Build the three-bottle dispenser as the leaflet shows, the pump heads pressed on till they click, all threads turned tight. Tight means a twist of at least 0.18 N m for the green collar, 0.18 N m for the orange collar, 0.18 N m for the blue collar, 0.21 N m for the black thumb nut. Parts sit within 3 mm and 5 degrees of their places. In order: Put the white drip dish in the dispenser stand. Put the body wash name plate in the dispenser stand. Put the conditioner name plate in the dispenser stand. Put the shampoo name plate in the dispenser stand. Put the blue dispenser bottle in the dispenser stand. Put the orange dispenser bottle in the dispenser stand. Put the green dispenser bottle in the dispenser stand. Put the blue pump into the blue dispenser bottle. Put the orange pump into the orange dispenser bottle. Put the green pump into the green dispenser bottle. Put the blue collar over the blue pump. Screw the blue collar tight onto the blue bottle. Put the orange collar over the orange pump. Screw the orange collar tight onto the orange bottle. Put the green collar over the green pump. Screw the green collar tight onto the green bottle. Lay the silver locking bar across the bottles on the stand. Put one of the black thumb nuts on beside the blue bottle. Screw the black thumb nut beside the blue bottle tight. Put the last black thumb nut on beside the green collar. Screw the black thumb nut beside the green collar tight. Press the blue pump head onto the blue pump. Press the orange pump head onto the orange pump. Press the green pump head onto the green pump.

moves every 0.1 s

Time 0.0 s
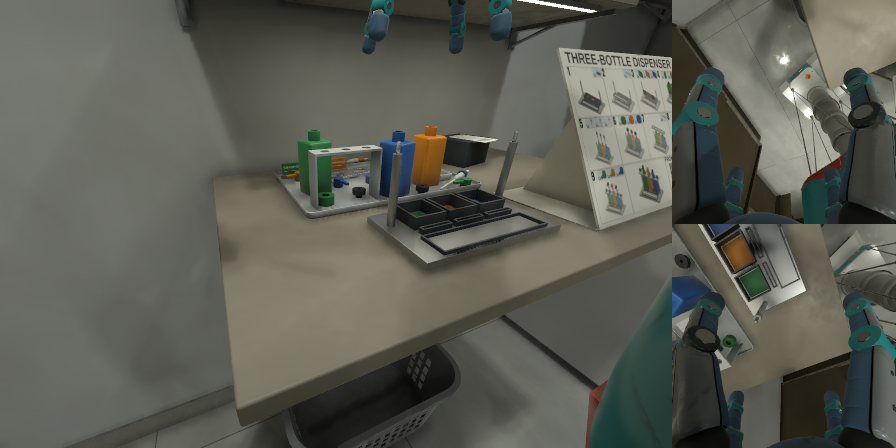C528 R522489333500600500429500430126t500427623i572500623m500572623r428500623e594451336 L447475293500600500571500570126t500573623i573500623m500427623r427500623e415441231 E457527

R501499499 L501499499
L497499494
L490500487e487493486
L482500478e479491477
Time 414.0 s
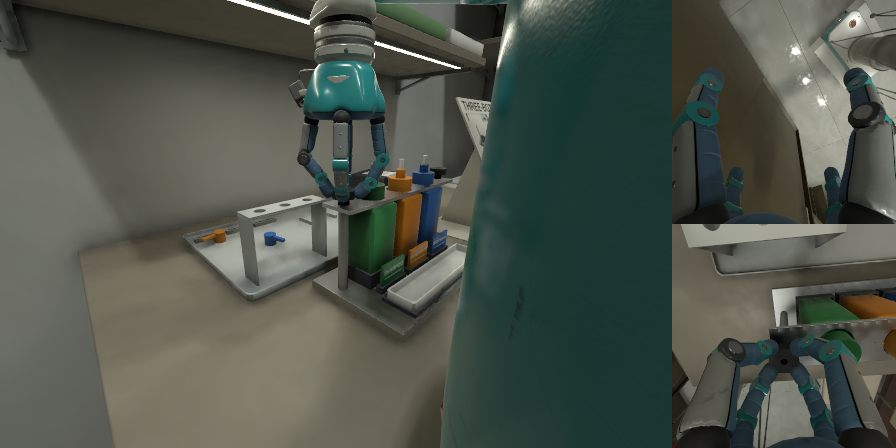C522 R503519327500600499599499483020t500483622i517500623m500517623r483500622e570457355 L392487174500600500549500587126t500573623i573500623m500427623r427500623e422452111 E440520

R501498499500556500500
R501498499501556500500
R501498499501555500500
R501498499500556500500e500497499
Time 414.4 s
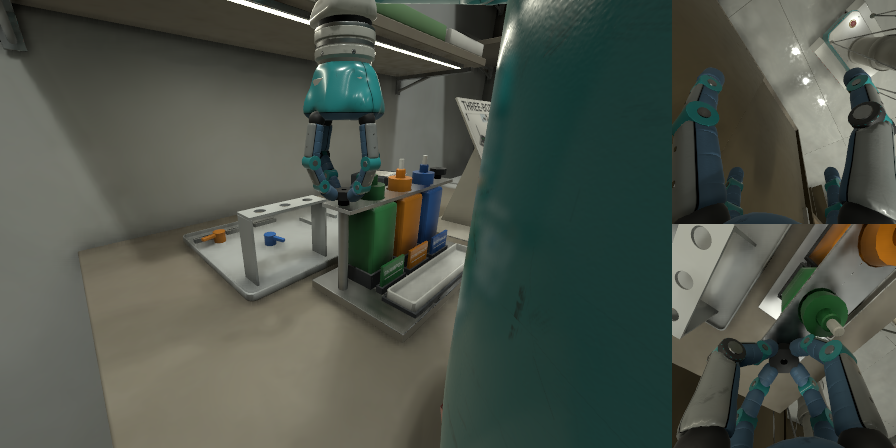C522 R503519327500600499554499416020t500483622i517500623m500517623r483500622e570457355 L392487174500600500549500587126t500573623i573500623m500427623r427500623e422452111 E440520

R501498499500556500500
R500498499500556500500
R500498499500556500500
R500498499501555500500
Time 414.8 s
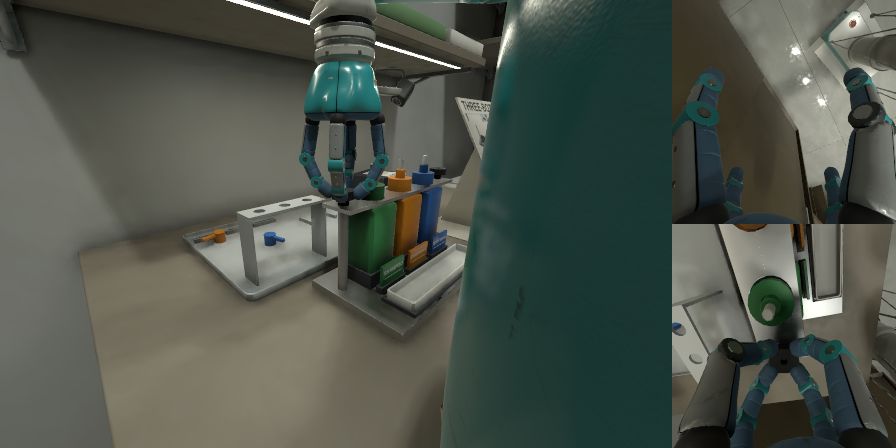C522 R503519327500600499473499404020t500483622i517500623m500517623r483500622e570456355 L392487174500600500549500587126t500573623i573500623m500427623r427500623e422452111 E440520

R500498499501555500500
R501498499500551500500
R501498499500532501500
R500498499500512500500
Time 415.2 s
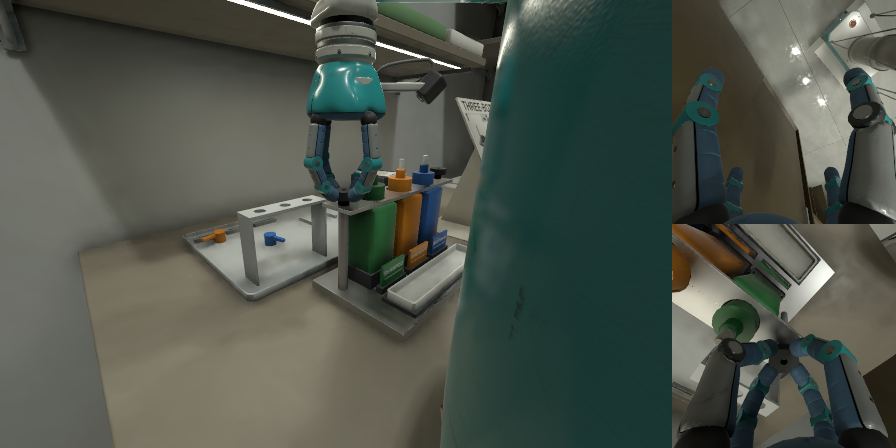C522 R503519327500600500424500435020t500483622i516500623m500517623r483500622e570456355 L392487174500600500549500587126t500573623i573500623m500427623r427500623e422452111 E440520

hold
hold
R500495499500498500500t500511494i483500491m501484491r515500492
R501492499500497500500t500504499i494500498m500494498r505500498
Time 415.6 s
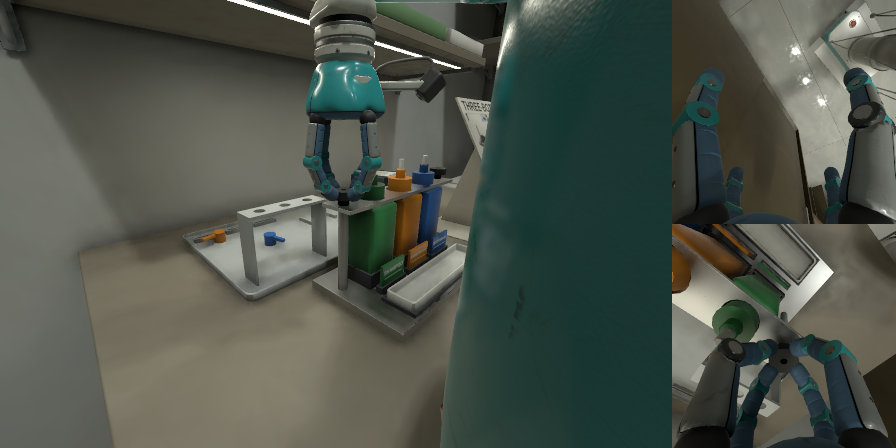C522 R503519327501600499425500434021t500483622i517500623m500517623r483500622e570456355 L392487174500600500549500587126t500573623i573500623m500427623r427500623e422452111 E440520

R500490499500494501500t500499500i501500500m500501500r499500500
R501489499500488501500t500498500i502500500m500502500r498500500
R503486501500471500500t500497499i503500499m500503499r497500499
R504486504500455500500t500496500i505500500m500505500r496500500
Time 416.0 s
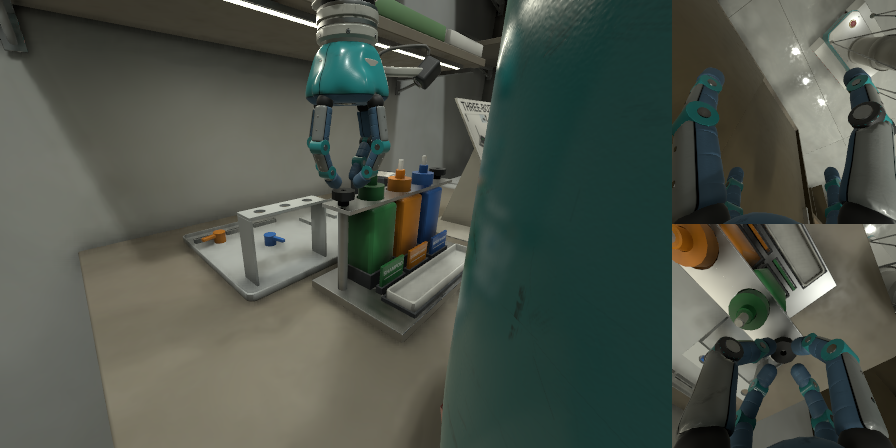C522 R503514328500600499449499414026t500480622i519500623m500519623r481500622e571455354 L392487174500600500549500587126t500573623i573500623m500427623r427500623e422452111 E440520

R503490503500447500500t500496500i505500500
R502496501500445500500r497500501
R500499500500444500500
R500499500500444500500m500501500
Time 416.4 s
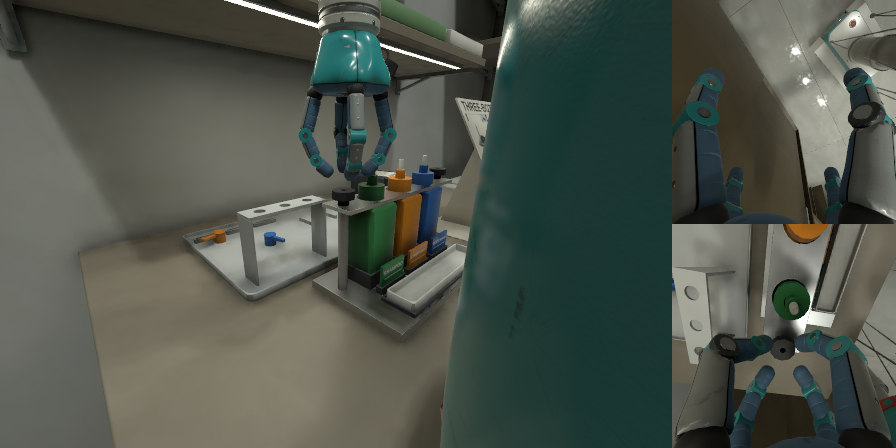C522 R504513328500600499528499404032t500477623i523500623m500522623r478500623e572454353 L392487174500600500549500587126t500573623i573500623m500427623r427500623e422452111 E440520

R501499500500445500500
R501499499500445500500
R501499499500444500500e499497499
R500499499500444500500
